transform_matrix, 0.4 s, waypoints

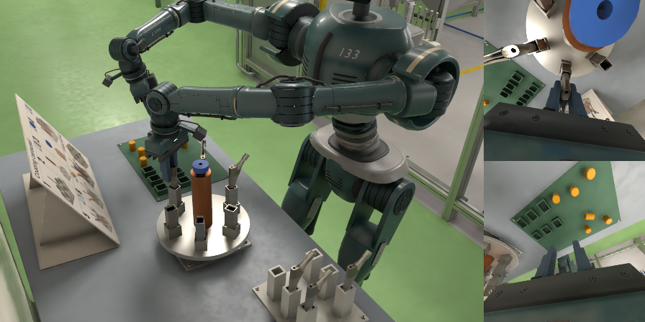R 387 -404 183, -26 14 -96, -45 -89 -1, 32. L 491 -137 168, 1 0 -100, 92 40 1, 16. Base. Camera 945 751 895, -50 -65 -57, -80 60 1
right matrix: 0.855 -0.449 -0.259 0.387 -0.427 -0.894 0.137 -0.404 -0.293 -0.007 -0.956 0.183; gripper: 0.032
left matrix: -0.401 0.916 0.012 0.491 0.916 0.401 0.002 -0.137 -0.003 0.011 -1.000 0.168; gripper: 0.016
base: 0.000 0.000 0.000

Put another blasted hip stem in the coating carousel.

left matrix: -0.401 0.916 0.013 0.491 0.916 0.401 0.002 -0.137 -0.004 0.013 -1.000 0.165; gripper: 0.031
